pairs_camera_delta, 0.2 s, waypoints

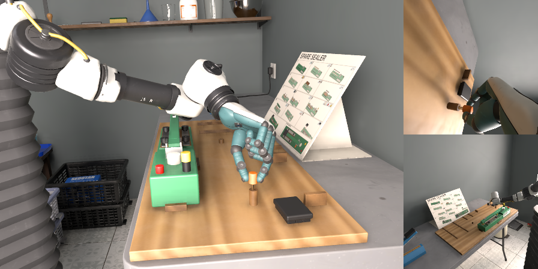R 95 74 607, -8 92 -38, 98 1 -19, 3, tips 15 33 124, 16 58 125, 6 44 64, -10 42 56, -22 41 51. Base. Camera 315, -5 -96 -27

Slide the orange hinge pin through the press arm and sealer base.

position x=+0 y=-20 z=-6 grip=-3 thumb thumb_x=+1 thumb_y=+17 thumb_z=-6 index index_x=+2 index_y=-17 index_z=-6 middle middle_x=+0 middle_y=+1 middle_z=-1 ring ring_x=-1 ring_y=+1 ring_z=-1 little little_x=+0 little_y=+1 little_z=-1 | base forward=+0 left=+0 turn_left=+0.0
